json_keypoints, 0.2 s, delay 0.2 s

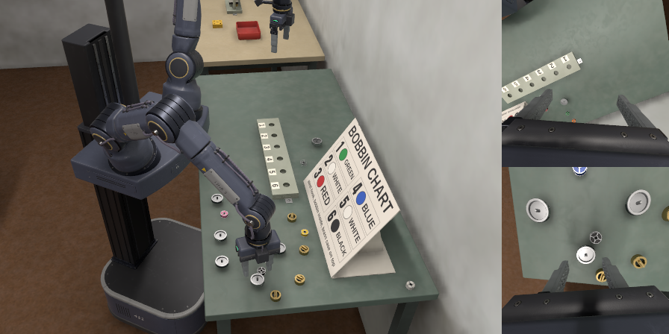R 564 -313 69, 0 0 -100, 74 67 -1, 56. L 310 479 344, 0 0 -100, 0 100 0, 110. Base. Camera 889 -1094 1155, -31 70 -65, 91 41 0
{"right": {"points": [564.4, -312.5, 189.5, 535.4, -338.2, 69.7, 592.3, -287.3, 69.3]}, "left": {"points": [309.9, 478.6, 463.9, 309.7, 543.6, 343.9, 309.7, 413.6, 343.9]}, "base": [0.0, 0.0, 0.000]}

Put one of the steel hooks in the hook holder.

{"right": {"points": [565.2, -311.6, 184.7, 535.5, -336.6, 64.9, 593.6, -287.1, 64.5]}, "left": {"points": [309.7, 478.5, 463.9, 309.6, 543.6, 343.9, 309.6, 413.6, 343.9]}, "base": [0.0, 0.1, 0.000]}
